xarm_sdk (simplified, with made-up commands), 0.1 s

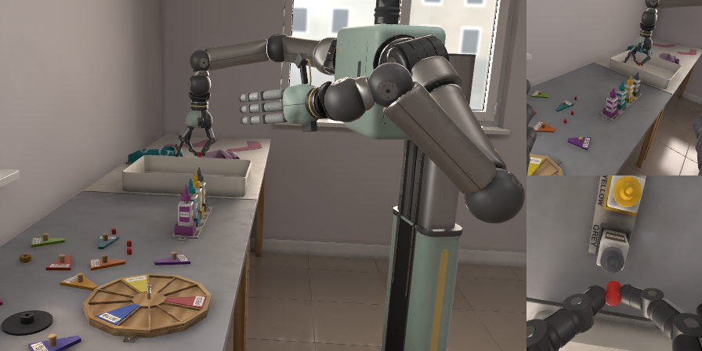R 482 -542 220, 0 1 -100, 100 5 0, 8, tips 0 -15 144, 23 79 145, 0 11 146, -23 77 145. L 379 224 463, 33 -93 -16, -94 -34 4, 126, tips 0 76 145, 23 -74 147, 0 -74 147, -23 -74 147. Base. Camera 630 1355 585, -19 -95 -23, -98 19 4
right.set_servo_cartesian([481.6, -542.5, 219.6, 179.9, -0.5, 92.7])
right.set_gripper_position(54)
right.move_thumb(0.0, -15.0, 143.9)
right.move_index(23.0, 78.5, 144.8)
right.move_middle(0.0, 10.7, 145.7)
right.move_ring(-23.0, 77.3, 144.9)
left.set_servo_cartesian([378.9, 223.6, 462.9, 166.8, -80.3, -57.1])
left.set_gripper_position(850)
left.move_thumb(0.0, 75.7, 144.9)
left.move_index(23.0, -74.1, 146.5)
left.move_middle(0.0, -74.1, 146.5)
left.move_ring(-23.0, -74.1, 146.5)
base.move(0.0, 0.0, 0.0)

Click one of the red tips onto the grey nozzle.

right.set_servo_cartesian([482.3, -545.5, 199.8, 179.9, -0.1, 91.2])
right.set_gripper_position(0)
right.move_thumb(0.0, -3.5, 139.4)
right.move_index(23.0, 78.9, 144.7)
right.move_middle(0.0, -6.3, 137.6)
right.move_ring(-23.0, 77.4, 144.8)
left.set_servo_cartesian([378.5, 223.9, 462.9, 166.9, -80.5, -57.3])
base.move(0.0, 0.1, 0.0)
